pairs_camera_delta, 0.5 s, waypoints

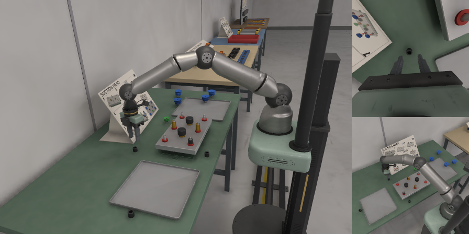R -194 94 1254, 6 90 44, 74 26 -62, 40. Base. Camera 700, -5 -90 -44

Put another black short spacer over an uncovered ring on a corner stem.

position x=-1 y=+55 z=+28 rotation rx=+0.1 ry=-0.2 rz=+0.5 | base forward=+0 left=+0 turn_left=+0.0
